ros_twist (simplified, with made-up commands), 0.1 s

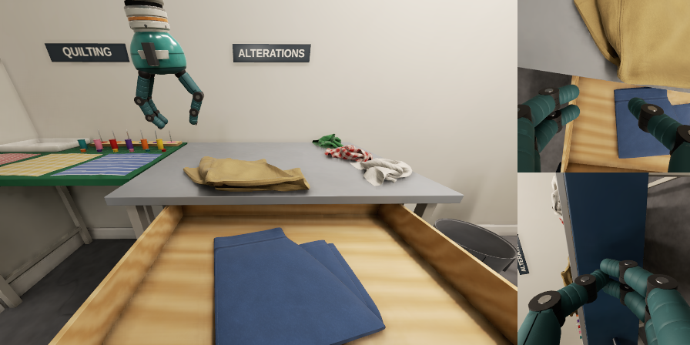R 178 -315 705, 97 0 -25, -25 0 -97, 0, tips 0 -3 144, 12 5 146, -12 5 146. L 589 178 962, 22 -1 -98, 11 -99 4, 49, tips 0 34 145, 12 -33 147, -12 -33 147. Base. Head 0 23. Camera 195 0 1000, 92 0 -39, 0 -100 0

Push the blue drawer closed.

right_twist: {linear: {x: 0.048, y: 0.039, z: -0.030}, angular: {x: 0.00, y: 0.04, z: 0.00}}
right_gripper: {position: 0.000}
right_thumb: {thumb_x: 0.000, thumb_y: 0.000, thumb_z: 0.000}
right_index: {index_x: 0.000, index_y: 0.000, index_z: 0.000}
right_middle: {middle_x: 0.000, middle_y: 0.000, middle_z: 0.000}
left_twist: {linear: {x: 0.002, y: -0.023, z: -0.009}, angular: {x: 0.11, y: 0.09, z: -0.49}}
left_gripper: {position: 0.050}
left_thumb: {thumb_x: 0.000, thumb_y: 0.000, thumb_z: 0.000}
left_index: {index_x: 0.000, index_y: 0.000, index_z: 0.000}
left_middle: {middle_x: 0.000, middle_y: 0.000, middle_z: 0.000}
cmd_vel: {linear: {x: 0.000, y: 0.000}, angular: {z: 0.00}}
head: {pan: 0.00, tilt: 0.00}
